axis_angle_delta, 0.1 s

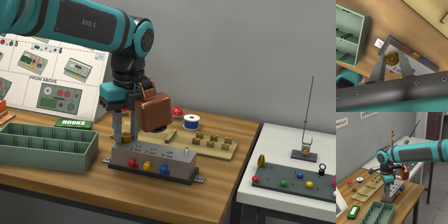R 605 106 70, 0 0 -100, 93 -38 0, 29. Camera -188 -631 581, 73 57 -39, 64 -77 6

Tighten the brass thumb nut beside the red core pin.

position: 0.1 0.0 0.0; rotation: 0.00 0.00 -1.00 33.3; gripper: 2.6
